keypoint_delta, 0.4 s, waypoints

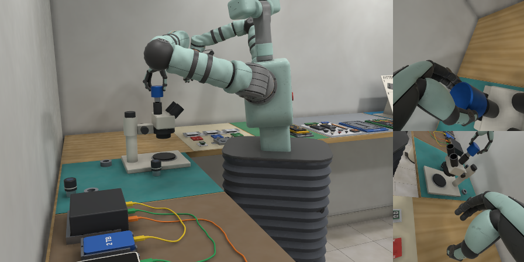R -28 161 1813, 1 100 0, -50 0 -86, 49, tips 1 11 102, 18 73 106, 3 73 105. L -158 158 1425, 1 100 1, 95 -1 -30, 41, tips 12 -10 104, 18 -63 105, 3 -64 105. Base. Camera 464, 0 23 97, 100 1 0

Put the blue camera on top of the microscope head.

R501500500497500496501500504t500500500i500500500m500500500 L501513500486501504513501496t501478496i499514497m500508498 B500500500
